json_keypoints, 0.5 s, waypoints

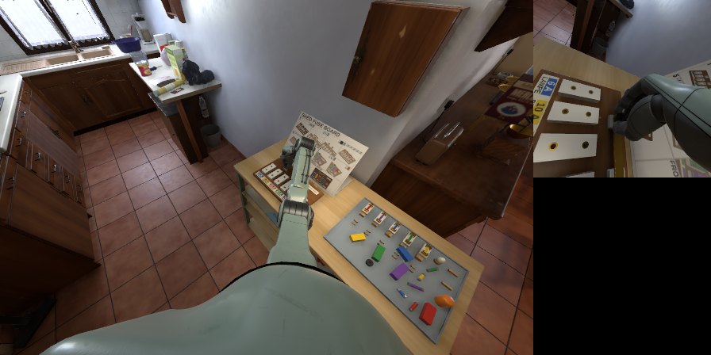R 828 140 884, 0 0 -100, 85 53 0, 16, tips 19 37 149, 31 71 149, 7 73 149, -14 52 67. Base. Camera 102 25 1614, 62 21 -76, 32 -95 0
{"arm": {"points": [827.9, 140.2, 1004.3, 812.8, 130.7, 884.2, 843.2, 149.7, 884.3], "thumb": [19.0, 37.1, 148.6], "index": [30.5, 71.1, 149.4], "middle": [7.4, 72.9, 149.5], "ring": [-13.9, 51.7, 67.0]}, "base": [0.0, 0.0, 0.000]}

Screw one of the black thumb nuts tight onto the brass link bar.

{"arm": {"points": [829.1, 141.5, 1001.1, 818.8, 141.5, 881.0, 839.8, 142.3, 881.1], "thumb": [19.8, 54.8, 143.4], "index": [29.3, 63.7, 147.1], "middle": [7.3, 63.5, 145.8], "ring": [-13.8, 51.4, 67.4]}, "base": [0.0, 0.0, -0.001]}
